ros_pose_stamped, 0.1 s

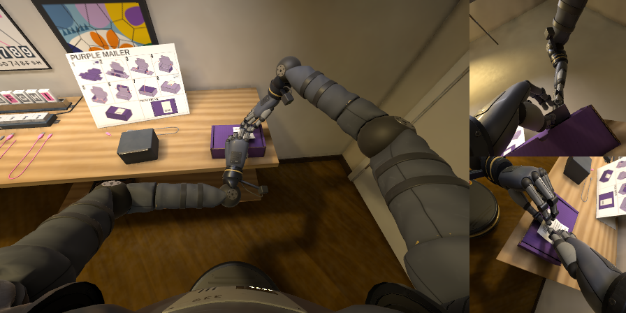R 637 -134 887, -1 -37 -93, 6 93 -37, 30, tips 55 104 74, 27 143 96, 4 156 97, -18 145 98, -40 123 85. L 577 -38 895, 93 -17 -31, -31 6 -95, 15, tips 15 -32 125, 24 -62 125, 6 -61 125, -10 -40 66, -21 -39 59. Base. Head 0 52. Camera 123 -1 1360, 62 0 -79, 0 -100 0
right_pose: {position: {x: 0.6372, y: -0.1339, z: 0.8872}, orientation: {x: -0.029, y: -0.982, z: 0.188, w: 0.001}}
right_gripper: {position: 0.0304}
right_thumb: {thumb_x: 0.0555, thumb_y: 0.1040, thumb_z: 0.0742}
right_index: {index_x: 0.0271, index_y: 0.1431, index_z: 0.0963}
right_middle: {middle_x: 0.0037, middle_y: 0.1556, middle_z: 0.0965}
right_ring: {ring_x: -0.0177, ring_y: 0.1446, ring_z: 0.0977}
right_little: {little_x: -0.0396, little_y: 0.1230, little_z: 0.0853}
left_pose: {position: {x: 0.5766, y: -0.0375, z: 0.8952}, orientation: {x: -0.519, y: 0.622, z: -0.451, w: 0.376}}
left_gripper: {position: 0.0146}
left_thumb: {thumb_x: 0.0152, thumb_y: -0.0319, thumb_z: 0.1246}
left_index: {index_x: 0.0236, index_y: -0.0618, index_z: 0.1252}
left_middle: {middle_x: 0.0059, middle_y: -0.0613, middle_z: 0.1253}
left_ring: {ring_x: -0.0096, ring_y: -0.0401, ring_z: 0.0658}
left_little: {little_x: -0.0211, little_y: -0.0392, little_z: 0.0592}
base: {forward: 0.0000, left: 0.0000, turn_left: 0.000}
head: {pan: 0.001, tilt: 0.908}

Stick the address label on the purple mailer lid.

right_pose: {position: {x: 0.6375, y: -0.1342, z: 0.8808}, orientation: {x: -0.031, y: -0.978, z: 0.208, w: 0.007}}
right_gripper: {position: 0.0281}
right_thumb: {thumb_x: 0.0555, thumb_y: 0.1039, thumb_z: 0.0742}
right_middle: {middle_x: 0.0009, middle_y: 0.1509, middle_z: 0.1036}
right_little: {little_x: -0.0395, little_y: 0.1225, little_z: 0.0847}
left_pose: {position: {x: 0.5727, y: -0.0376, z: 0.8941}, orientation: {x: -0.520, y: 0.622, z: -0.450, w: 0.375}}
left_gripper: {position: 0.0147}
left_thumb: {thumb_x: 0.0150, thumb_y: -0.0320, thumb_z: 0.1246}
left_middle: {middle_x: 0.0059, middle_y: -0.0615, middle_z: 0.1254}
left_little: {little_x: -0.0209, little_y: -0.0391, little_z: 0.0593}
head: {pan: -0.001, tilt: 0.908}
